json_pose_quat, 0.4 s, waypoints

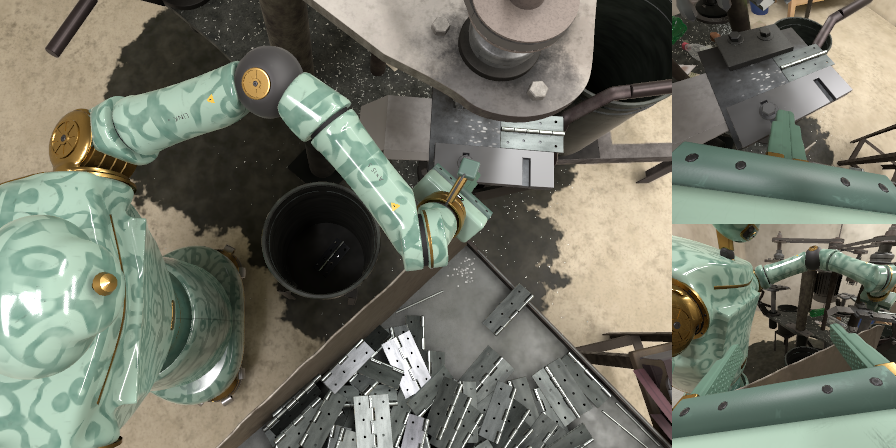R 349 -275 1036, -10 99 -6, 95 11 29, 110. L 724 194 967, 52 60 -61, 70 -71 -9, 0. Camera 505 -49 1743, -1 22 -98, 100 -3 -1
{"right": {"position": [0.349, -0.275, 1.036], "rotation": [0.436, -0.406, -0.605, -0.529], "gripper": 0.110}, "left": {"position": [0.724, 0.194, 0.967], "rotation": [0.205, -0.837, -0.323, -0.392], "gripper": 0.000}}

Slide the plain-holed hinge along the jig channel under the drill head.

{"left": {"position": [0.777, 0.218, 0.953], "rotation": [0.217, -0.808, -0.357, -0.416], "gripper": 0.004}}
